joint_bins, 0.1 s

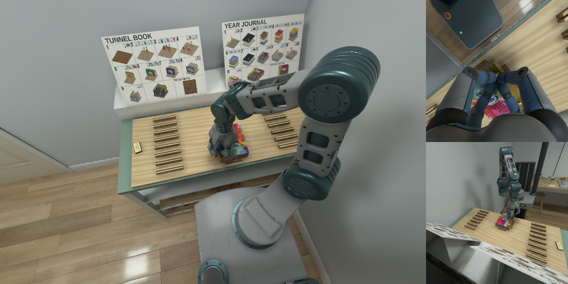R joints 62 -103 10 128 1 41 30, 364 49 90, 1 0 -100, 98 19 1, 9, tips 0 -15 154, 13 0 154, 0 13 154, -13 0 154. Torso joints 580. Base. Head -10 58. Camera 8 151 737, 52 -9 -85, -17 -99 0

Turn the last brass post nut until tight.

122 130 131 121 128 133 131 103 128 125 128 132 128 128 128 132 128 124 128 128 128 128 128 128 128 128
